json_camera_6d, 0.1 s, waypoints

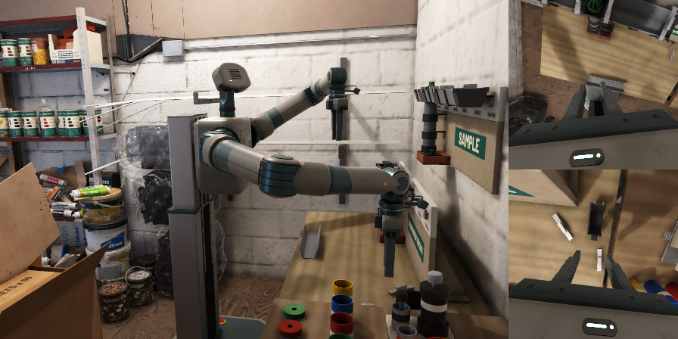R 394 287 1187, 2 98 19, -28 19 -94, 62. L 357 -139 1749, 3 98 18, 17 17 -97, 36. Base. Camera 640, -3 -98 -18
{"right": {"position": [0.394, 0.287, 1.187], "rotation": [0.961, 0.037, -0.274, -0.276, 0.191, -0.942], "gripper": 0.062}, "left": {"position": [0.357, -0.139, 1.749], "rotation": [0.984, -0.062, 0.165, 0.173, 0.175, -0.969], "gripper": 0.036}, "base": [0.000, 0.000, 0.000]}

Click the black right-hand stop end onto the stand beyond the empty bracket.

{"right": {"position": [0.439, 0.329, 1.185], "rotation": [0.961, 0.020, -0.276, -0.274, 0.184, -0.944], "gripper": 0.062}, "left": {"position": [0.357, -0.139, 1.749], "rotation": [0.984, -0.061, 0.165, 0.173, 0.174, -0.969], "gripper": 0.036}, "base": [0.000, -0.001, 0.000]}
